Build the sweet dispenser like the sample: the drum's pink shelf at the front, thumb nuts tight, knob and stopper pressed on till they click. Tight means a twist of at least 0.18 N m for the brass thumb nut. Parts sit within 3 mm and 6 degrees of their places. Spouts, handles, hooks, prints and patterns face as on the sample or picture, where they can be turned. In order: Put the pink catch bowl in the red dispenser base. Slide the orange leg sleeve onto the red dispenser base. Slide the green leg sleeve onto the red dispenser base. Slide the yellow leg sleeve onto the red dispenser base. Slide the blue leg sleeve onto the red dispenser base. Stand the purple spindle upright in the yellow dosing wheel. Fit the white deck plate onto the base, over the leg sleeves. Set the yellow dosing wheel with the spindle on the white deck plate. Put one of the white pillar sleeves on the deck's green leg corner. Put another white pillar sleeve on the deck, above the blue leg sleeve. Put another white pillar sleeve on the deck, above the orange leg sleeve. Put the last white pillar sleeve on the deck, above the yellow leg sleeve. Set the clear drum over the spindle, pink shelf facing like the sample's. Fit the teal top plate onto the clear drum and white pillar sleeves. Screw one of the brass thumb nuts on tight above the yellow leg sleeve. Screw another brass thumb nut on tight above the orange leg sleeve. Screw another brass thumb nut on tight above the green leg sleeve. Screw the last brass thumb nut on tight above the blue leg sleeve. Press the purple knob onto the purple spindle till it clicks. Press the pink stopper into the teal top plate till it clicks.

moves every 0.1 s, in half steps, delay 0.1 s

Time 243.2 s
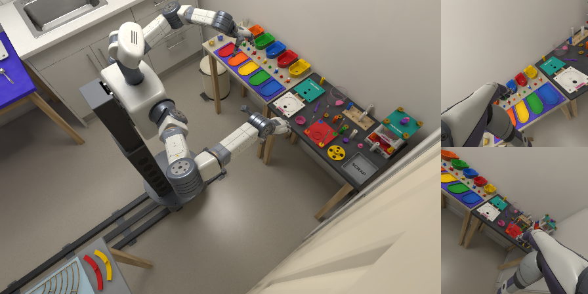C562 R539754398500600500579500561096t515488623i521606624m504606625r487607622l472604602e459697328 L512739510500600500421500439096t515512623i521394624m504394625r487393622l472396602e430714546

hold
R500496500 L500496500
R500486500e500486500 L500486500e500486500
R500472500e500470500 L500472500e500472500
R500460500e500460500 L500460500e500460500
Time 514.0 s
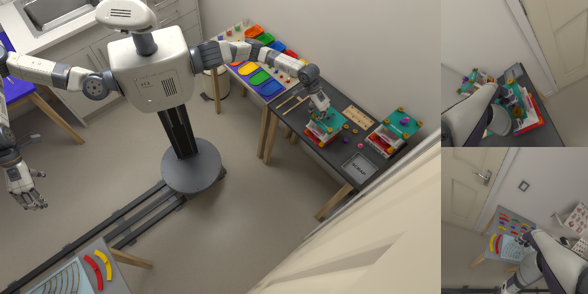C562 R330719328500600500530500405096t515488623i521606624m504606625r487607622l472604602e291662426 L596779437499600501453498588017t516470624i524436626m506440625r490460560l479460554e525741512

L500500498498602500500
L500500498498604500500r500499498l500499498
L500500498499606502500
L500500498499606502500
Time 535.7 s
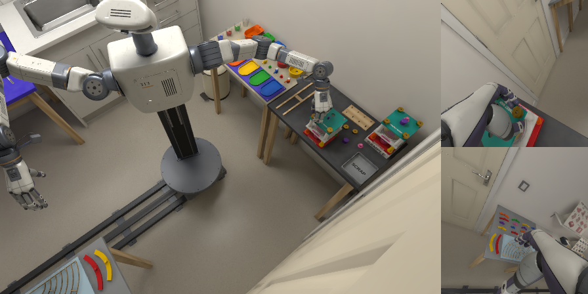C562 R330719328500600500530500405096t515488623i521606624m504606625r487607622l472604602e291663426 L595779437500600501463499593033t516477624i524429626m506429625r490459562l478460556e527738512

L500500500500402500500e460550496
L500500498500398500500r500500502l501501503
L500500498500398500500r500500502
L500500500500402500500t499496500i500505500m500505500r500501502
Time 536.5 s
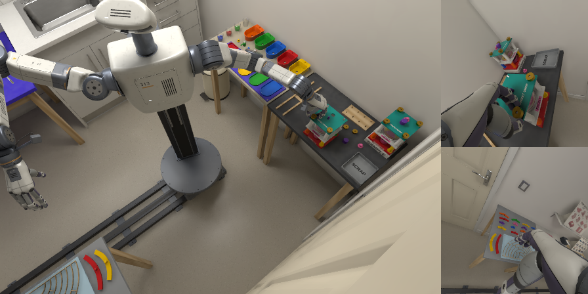C562 R330719328500600500530500405096t515488623i521606624m504606625r487607622l472604602e291662426 L595778437500600499400500500023t515473624i524435626m506435625r490460566l479461559e523753502

Lt500497501i500501500m500501500
Lt500497500i499503499m500502499
Lt501488497i499508498m500507497r500499498l500499498
Lt502480493i498512496m500511495r500500497l501500497
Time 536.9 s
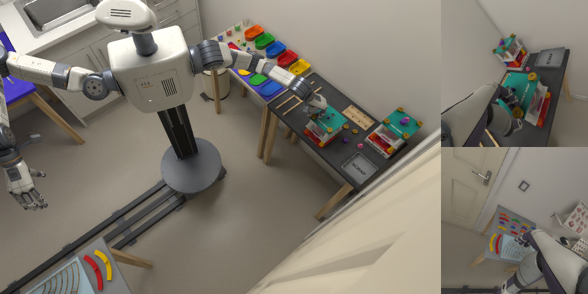C562 R330719328500600500530500405096t515488623i521606624m504606625r487607622l472604602e291662426 L595779437500600501400500500018t516470624i524438626m506437625r490460564l479461558e523752502

Lt502478492i498514496m499512495r500500497l501500497
Lt502477492i497515495m499514495r500500497l501500497
L500500502500504500500r500500497
L500500502500526500500m500513495r500500497l500500498
L500500502500550500500r500499497l500500498
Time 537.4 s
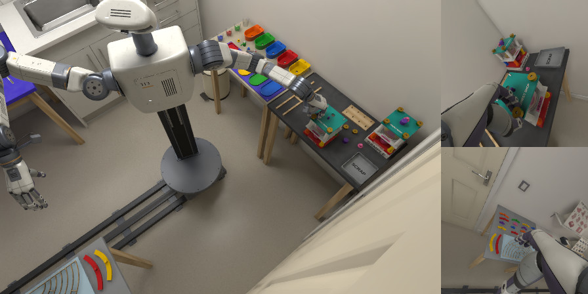C562 R330719328500600500530500405096t515488623i521606624m504606625r487607622l472604602e291662426 L595779437500600501400500504016t516470624i524439626m506439625r490460561l479461555e523752504

L498500500498562500500
L498500500498562500500t498476491m500510495r500499497l500499498
L500500500500564500500
L500500498500560500500t495476491m500509496r500499498
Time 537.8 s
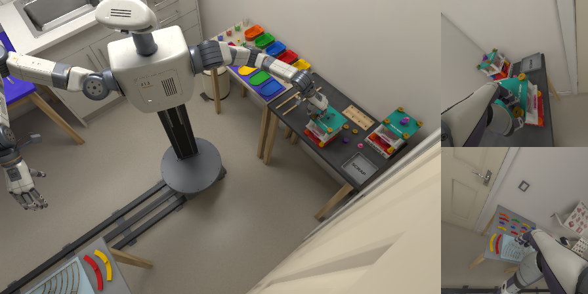C562 R330719328500600500530500405096t515488623i521606624m504606625r487607622l472604602e291663426 L595779437500600500411499546016t519470624i523437626m506441625r490459558l479460553e521747510

L497500497498538500500
Lt497478492i498517494m500507497r500499499l500499499
hold
hold
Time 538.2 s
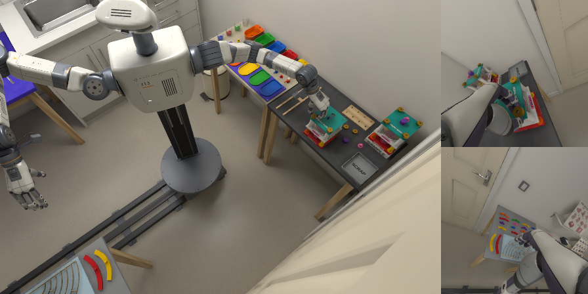C562 R330719328500600500530500405096t515488623i521606624m504606625r487607622l472604602e291663426 L596779437500600500423500564015t517469624i523437626m506442625r490458556l478459551e522745512

L497500497500528500500
L497500497500554500500
L497500497500562502500
L495500497500558502500t497478491m500506497r499499500l500499500
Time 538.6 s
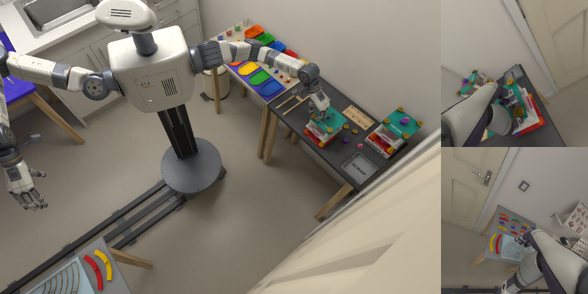C562 R330719328500600500530500405096t515488623i521606624m504606625r487607622l472604602e291662426 L596779437500600500441500581015t517469624i524437626m506442624r490458556l478459551e525741512

L495500497500538500500
hold
hold
hold
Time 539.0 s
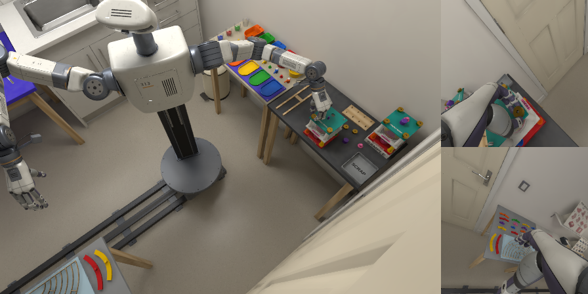C562 R330719328500600500530500405096t515488623i521606624m504606625r487607622l472604602e291662426 L596779437500600500460500592015t516470624i524437626m506442624r490457556l478458551e526740512

L496500499500500502500
L498500499500496502500t497483495i499513496m500504499
L498500499500496500500t499494499i500505499m500501500
L498500500t500501500i500499500m500499500
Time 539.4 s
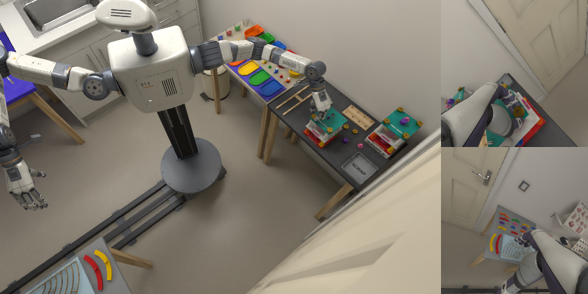C562 R330719328500600500530500405096t515488623i521606624m504606625r487607622l472604602e291662426 L596779437500600500457500590016t516471624i524436626m506442625r490457556l478458551e526740512

L498500500t500503500i499496500m500497500
Lt500505500i499495500m500495500
Lt499509500i499491499m500487500r500502503l501502502
Lt499505500i500494499m500487500r501503504l500501503
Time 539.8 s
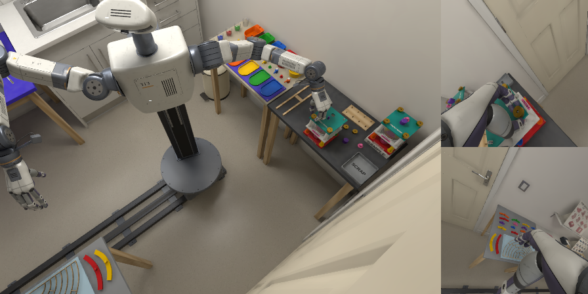C562 R330719328500600500530500405096t515488623i521606624m504606625r487607622l472604602e291662426 L596779437500600500458500591028t516476624i523430626m506435625r490458557l478458552e526740512

Lt499502500i500498499m500493500r500502506l500501504
L500494500l500501503
L500478500r500500503l501502504
L504460499500496500500t500501500i501500500m500500501r500500502
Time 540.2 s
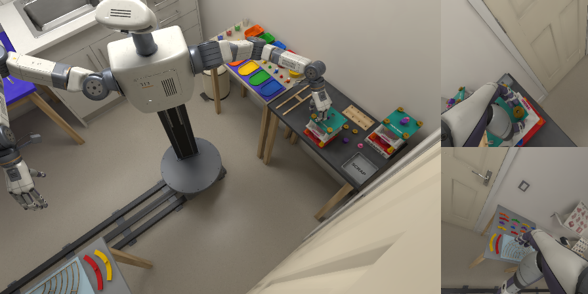C562 R330719328500600500530500405096t515488623i521606624m504606625r487607622l472604602e291662426 L596777437500600500458500591035t515478624i523428625m506428625r490460563l478460556e526740512

L520454499500488500500r500500502l501501503
L539460498500478500500r500500502
L564480498500470500500r500500502e535476483
L580502498500466500500
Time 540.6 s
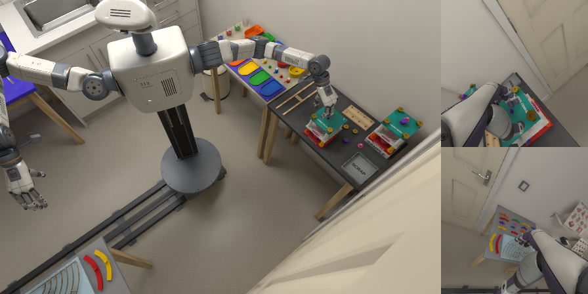C562 R330719328500600500530500405096t515488623i521606624m504606625r487607622l472604602e291663426 L606769437500600500442500581036t515479624i524428625m506428626r490460566l479462559e532736510

L586512499502462500500
L588512498502462500500
L588512496500462500500
L588512496500460498500
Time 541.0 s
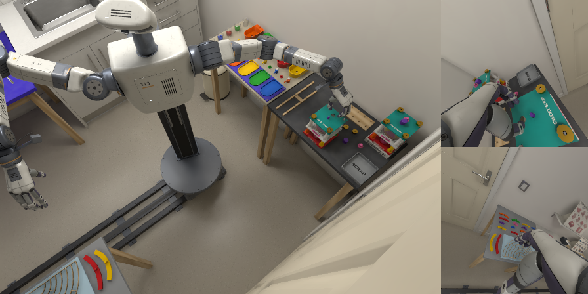C562 R330719328500600500530500405096t515488623i521606624m504606625r487607622l472604602e291663426 L625772436499600500421499562036t515479624i524428625m506428626r490460566l479462559e541731501

L586512497501462498500
L584512497501464498500
L580512498500466498500
L574512498500468500500e541450442
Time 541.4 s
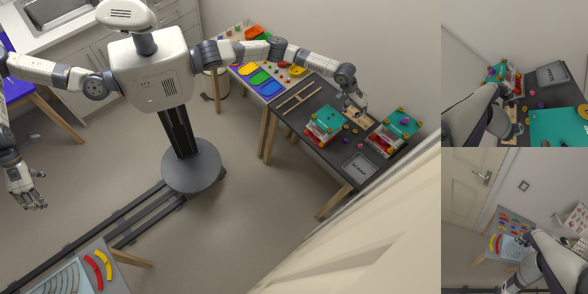C562 R330719328500600500530500405096t515488623i521606624m504606625r487607622l472604602e291663426 L641774435499600500409499542036t515479624i524428625m506428626r490460566l479462559e550724490

L560508499500474500500
L548504500501480498500
L537504501501482498500e516486457
L533502502500484498500e512496458
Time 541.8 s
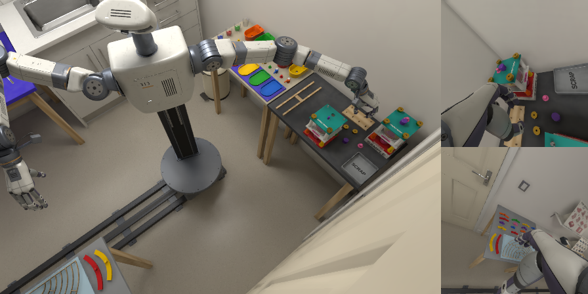C562 R330719328500600500530500405096t515488623i521606624m504606625r487607622l472604602e291663426 L652775435499600500403499526036t515479624i524428625m506428626r490460566l479462559e556717479

L530502503500488498500
L524504498502490500500
L514504497
hold
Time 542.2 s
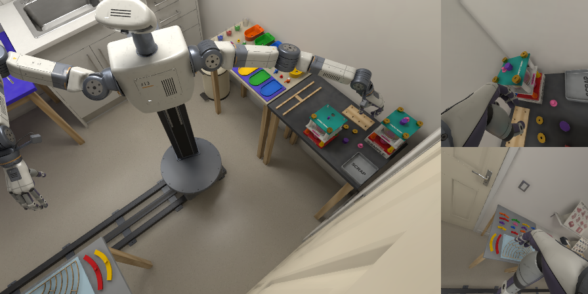C562 R330719328500600500530500405096t515488623i521606624m504606625r487607622l472604602e291662426 L657776435499600500402499518036t515479624i524428625m506428626r490460566l479462559e557719471

hold
hold
hold
R500508500e500508500 L500508500e499506504
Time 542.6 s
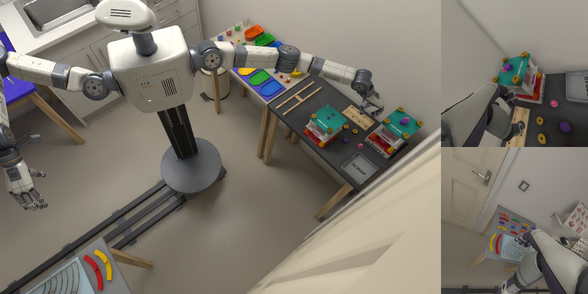C562 R330719328500600500530500405096t515488623i521606624m504606625r487607622l472604602e291662426 L657776435499600501402499519036t515479624i524428625m506428626r490460566l479462559e557719471

R500520500e500520500 L500520498e499520504
R500534500e500534500 L500534498e500536502
R500546500e500544498 L500546500e500546500
R500554500e500548498 L500556500e500550498
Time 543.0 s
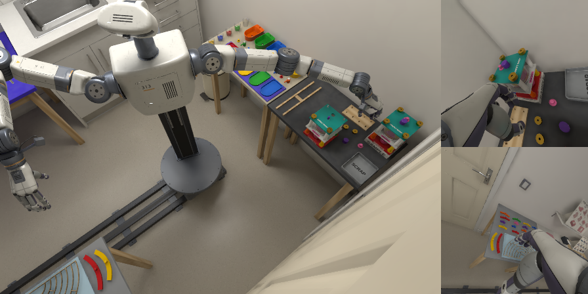C562 R330726328500600500530500405096t515488623i521606624m504606625r487607622l472604602e291669426 L657783435499600501402499519036t515479624i524428625m506428626r490460566l479462559e557726471

R502556500e500548498 L500556500e499550496
R500548500e500546498 L500548500e500548500
R500542500e500544500 L502542500e500544502
R500544500e500544500 L500544502e500544500
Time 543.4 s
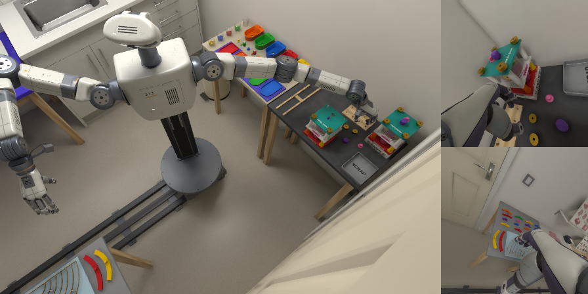C562 R330738328500600500530500405096t515488623i521606624m504606625r487607622l472604602e291679426 L657795435499600501402499519036t515479624i524428625m506428626r490460566l479462559e557737470

R500542500e500542500 L500542500e500542502
R500544500e500544500 L500544500e500544502
R500544500e500546500 L500544500e500546500
R500538500e500544500 L500538500e500542502
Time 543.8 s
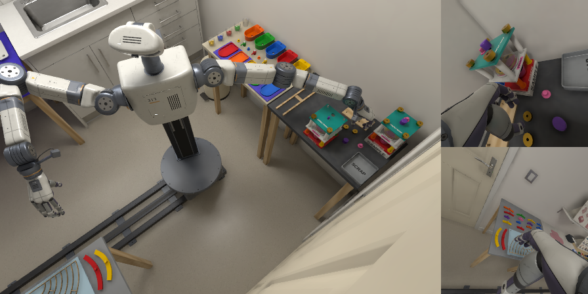C562 R330747328500600500530500405096t515488623i521606624m504606625r487607622l472604602e291689426 L657804435499600501402499519036t515479624i524428625m506428626r490460566l479462559e557746470

R500526500e500538500 L500526500e501532506
Le501514504
hold
hold
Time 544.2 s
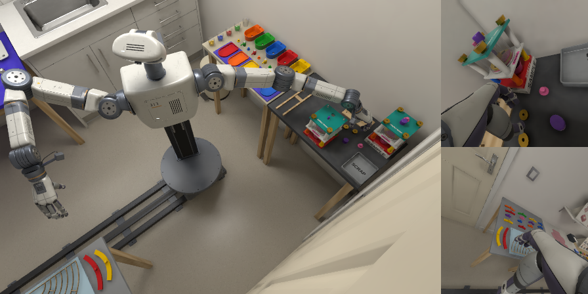C562 R330750328500600500530500405096t515488623i521606624m504606625r487607622l472604602e291694426 L657807435499600501402499519036t515479624i524428625m506428626r490460566l479462559e557750471

hold
hold
L500516498498500499500
L500528498
L500536498
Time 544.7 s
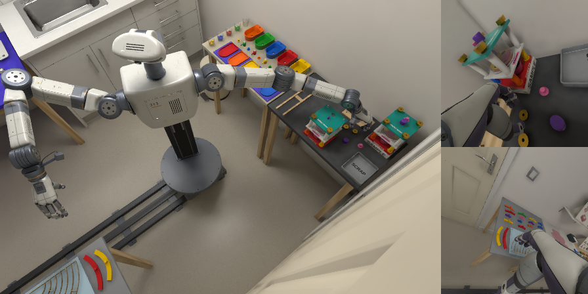C562 R330750328500600500530500405096t515488623i521606624m504606625r487607622l472604602e291694426 L657809435500600500402500519036t515479624i524428625m506428626r490460566l479462559e557752471

L501532498
L500524500
L500514500
L500506500
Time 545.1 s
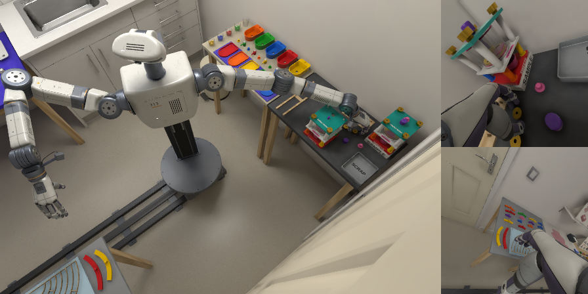C562 R330750328500600500530500405096t515488623i521606624m504606625r487607622l472604602e291694426 L657815435500600500402500519036t515479624i524428625m506428626r490460566l479462559e556754468

hold
hold
L500502500t500496500i500505500m500506499
hold
L500502500t500496500i500505500m500505500
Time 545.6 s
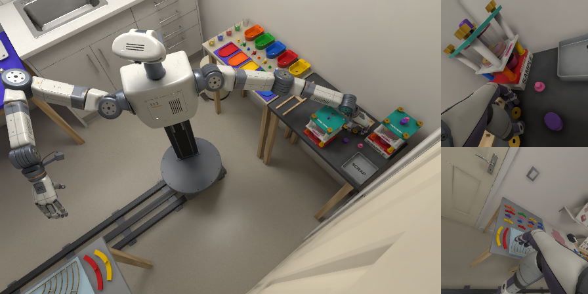C562 R330750328500600500530500405096t515488623i521606624m504606625r487607622l472604602e291694426 L657816435500600500402500519031t516477624i524430625m506431625r490460566l479462559e556754468

Lt499497500i500505500m500504500
Lt499497500i500505500m500504500
Lt500497500i500505500m500505500
Lt500496500i500505500m500505500
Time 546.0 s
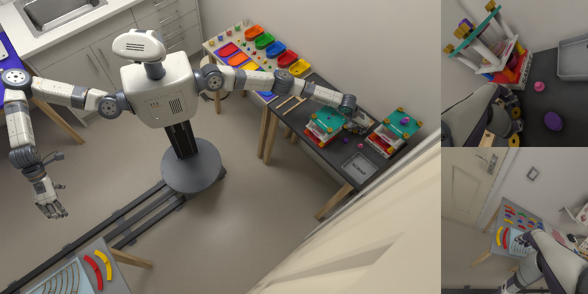C562 R330750328500600500530500405096t515488623i521606624m504606625r487607622l472604602e291694426 L657816435500600500402500519022t515473624i524437625m506436625r490460566l479462559e556755468

Lt500501500i500505500m500499500
Lt500497499i499501499m500501499
Lt501491498i499502499m500503498r500500498l500499499
Lt501489498i499502499m500505499r500500497l501500497
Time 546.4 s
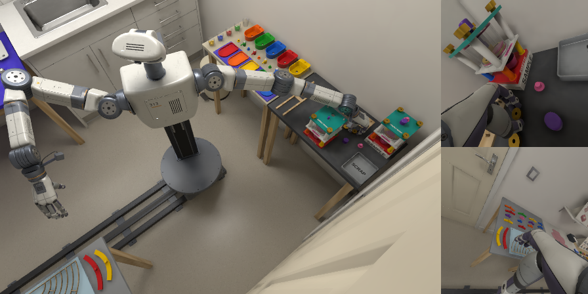C562 R330750328500600500530500405096t515488623i521606624m504606625r487607622l472604602e291694426 L657816435500600500402500519020t515473624i524439625m506438625r490460565l479461559e556755468

Lt501492498m500504499r500500497l501500497
Lt501492498i499504498r500500497l501499497
Lm500505498r500500497l501500497
Li499504499r500500497l500500498
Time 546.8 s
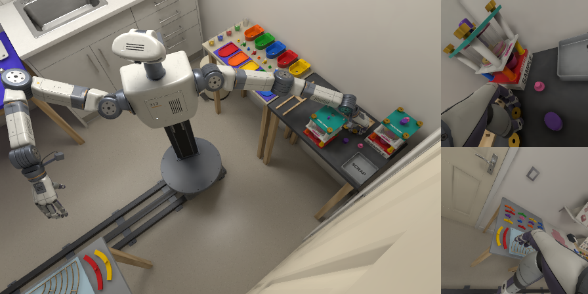C562 R330750328500600500530500405096t515488623i521606624m504606625r487607622l472604602e291694426 L657816435500600500402500519019t515472624i524438625m506438625r490460562l479461556e556755468

Lr500500497l500500498
R500492500e500492500 L500492500e500492500
R500480500e500478500 L500480500r500499498l500499498e500480500
R500466500e500466500 L500466500e500466502
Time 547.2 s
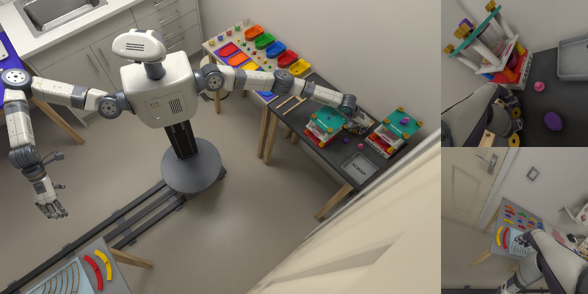C562 R330749328500600500530500405096t515488623i521606624m504606625r487607622l472604602e291692426 L657814435500600500402500519019t515472624i524438625m507438625r490460559l479461553e556752468

R500454500e500462500 L500454500t500491498r500499498e500458506
R498452500e500462500 L500450500i499505499l500499499e500458506
R498458500e498464500 L500458500r500499499e499462502
R500462500e500464500 L500462500l500499499e500462500
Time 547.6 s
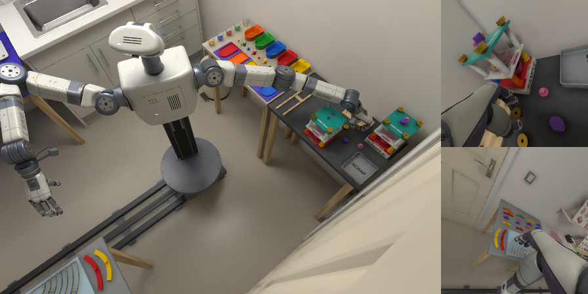C562 R330739328500600500530500405096t515488623i521606624m504606625r487607622l472604602e291684426 L657805435500600500402500519019t515472624i524439626m507438625r490459557l478459552e556744469

R502466500e500462498 L500464500e500462500
R500466500e500462498 L500464500t501490498r499499499e500462500
R500462500e500460500 L500462500e500462500
R500462500e500462500 L500462502e500464500
